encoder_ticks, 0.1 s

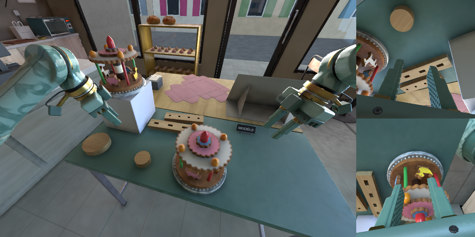R joints 98 70 -75 109 146 -110 -15, 442 -294 249, -2 35 -94, -100 -5 0, 35. L joints 75 48 -45 109 127 -124 38, 505 221 243, 18 -30 -94, 85 53 -1, 35. Torso joints 294. Base. Head 0 41. Camera 168 0 537, 75 0 -66, 0 -100 0
3162,2841,1193,3290,3709,797,1874,35,2899,2599,1537,3283,3498,642,2477,35,294,0,0,2048,2047,2517

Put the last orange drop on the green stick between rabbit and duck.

3162,2840,1192,3289,3710,796,1875,35,2897,2599,1542,3280,3498,635,2477,35,293,0,0,2048,2047,2516
